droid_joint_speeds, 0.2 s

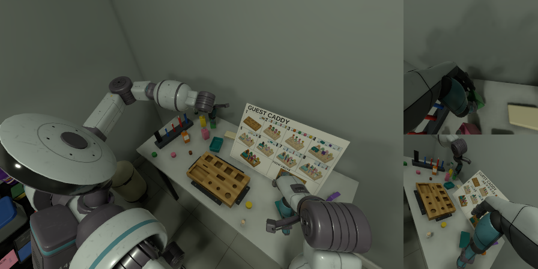R joints 38 69 40 126 98 -99 -1, 494 -453 1034, 0 1 -100, 83 56 0, 119, tips 21 -14 152, 30 130 154, 6 130 155. L joints 133 30 -96 103 61 -101 112, 800 71 887, 1 0 -100, -75 -67 -1, 29, tips 22 -32 153, 34 -81 154, 9 -81 154. Torso joints 278. Camera 221 -454 1634, 45 50 -74, 63 -76 -13

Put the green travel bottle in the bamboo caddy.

[0.01, 0.02, 0.00, -0.01, 0.02, 0.01, 0.01, 0.00, 0.000, 0.000, 0.000, 0.000, 0.000, 0.000, 0.000, 0.000, 0.000, 0.20, 0.12, 0.06, 0.20, 0.07, 0.25, -0.55, 0.88, 0.000, 0.000, 0.000, 0.000, 0.000, 0.000, 0.000, 0.000, 0.000, -0.010]
